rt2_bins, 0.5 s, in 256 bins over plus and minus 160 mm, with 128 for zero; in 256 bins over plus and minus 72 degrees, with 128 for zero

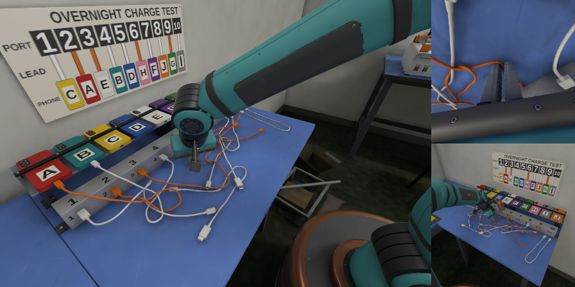R 621 -208 16, 14 -34 -93, 92 39 0, 7. Camera 526 227 403, 4 -80 -59, -100 -4 -2

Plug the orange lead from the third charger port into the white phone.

0 130 123 149 124 126 124 199
